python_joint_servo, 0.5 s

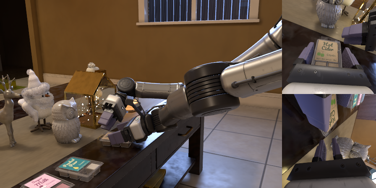R joints 43 20 -16 52 75 -71 11, 694 -242 523, 36 72 -59, 14 58 80, 20. L joints 68 -16 -117 52 4 -60 -68, 634 -178 514, 93 -12 -36, -13 -99 0, 79. Torso joints 20. Base. Camera 436 687 873, 13 -96 -24, -99 -12 -2
right.servo_j([0.752, 0.343, -0.274, 0.910, 1.311, -1.233, 0.189])
right.gripper.move(0.020)
left.servo_j([1.194, -0.275, -2.042, 0.899, 0.072, -1.045, -1.185])
left.gripper.move(0.079)
torso.move(0.020)
base.move(0.000, 0.000, 0.000)

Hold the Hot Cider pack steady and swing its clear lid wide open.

right.servo_j([0.776, 0.305, -0.283, 0.841, 1.301, -1.204, 0.156])
left.servo_j([1.188, -0.275, -2.044, 0.895, 0.067, -1.043, -1.181])
left.gripper.move(0.076)
